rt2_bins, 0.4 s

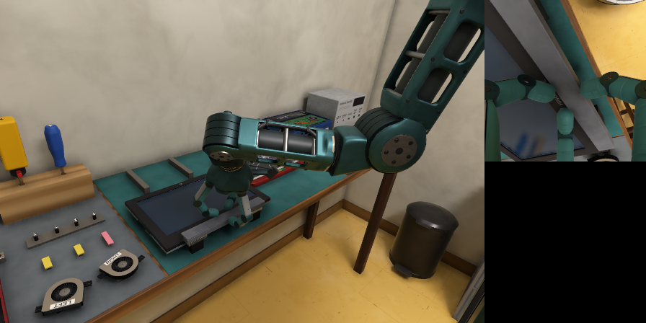R 373 188 864, 11 0 -99, -50 86 -5, 29, tips 0 -21 135, 23 13 137, -18 11 135. Base. Camera -26 534 1269, 64 -63 -45, -68 -73 6

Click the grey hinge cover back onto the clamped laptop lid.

0 127 127 124 125 128 130 230 128 128 128 128 128 128 128 128 128 128 128 128
